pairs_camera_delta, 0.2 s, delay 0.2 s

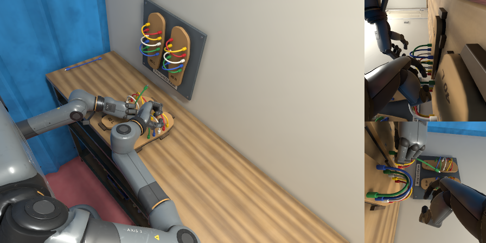R -78 -20 854, 69 11 71, -20 -92 33, 8, tips 17 29 107, 26 64 109, 6 44 75, -13 41 67. L -215 -42 968, 50 -5 87, -84 -28 47, 9, tips 17 -29 108, 26 -65 109, 6 -44 75, -13 -40 68. Base. Camera 779, 15 -64 -75

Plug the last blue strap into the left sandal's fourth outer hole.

R: position x=+0 y=+0 z=+0 grip=+1 thumb thumb_x=+0 thumb_y=+0 thumb_z=+0 index index_x=+0 index_y=+0 index_z=+0 middle middle_x=+0 middle_y=+0 middle_z=+0 ring ring_x=+0 ring_y=-1 ring_z=+0 | L: position x=-39 y=-4 z=-13 rotation rx=-9.0 ry=-5.5 rz=-4.3 grip=-1 thumb thumb_x=+0 thumb_y=+0 thumb_z=+0 index index_x=+0 index_y=+1 index_z=+0 middle middle_x=+0 middle_y=+0 middle_z=+0 ring ring_x=+0 ring_y=+0 ring_z=-1 | base forward=+0 left=+0 turn_left=+0.0
